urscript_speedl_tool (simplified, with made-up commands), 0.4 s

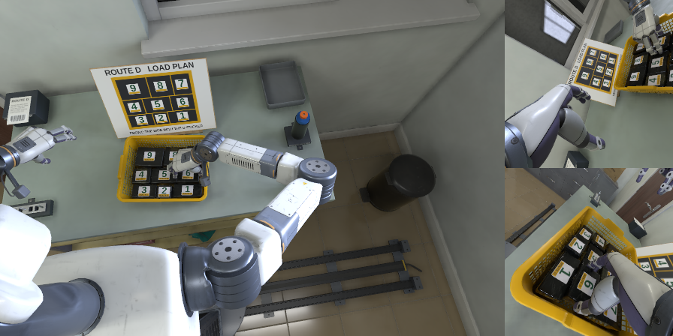R -220 1008 360, -1 100 0, -100 -1 -1, 76, tips 16 4 125, 23 96 127, 6 93 125, -10 43 56, -22 41 51. L -569 818 372, -7 94 33, -66 21 -72, 86, tips 15 3 124, 24 -97 126, 6 -97 126, -10 -40 66, -22 -39 60. Base. Camera 1052, 1 93 36, 100 -1 0

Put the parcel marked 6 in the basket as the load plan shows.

right: speedl(in_tool([0.001, 0.000, -0.005, 0.00, 0.00, 0.00]), a=5)
right: rq_move(44)
right: set_thumb([0.001, -0.070, 0.002])
right: set_index([0.000, 0.016, -0.003])
right: set_middle([0.001, 0.051, 0.005])
right: set_ring([0.000, 0.000, 0.000])
right: set_little([0.000, 0.000, 0.000])
left: speedl(in_tool([0.000, 0.000, 0.000, 0.00, 0.00, 0.00]), a=5)
left: rq_move(28)
left: set_thumb([0.000, 0.000, 0.000])
left: set_index([0.000, 0.000, 0.000])
left: set_middle([0.000, 0.000, 0.000])
left: set_ring([0.000, 0.000, 0.000])
left: set_little([0.000, 0.000, 0.000])
set_base([0.000, 0.000, 0.000])
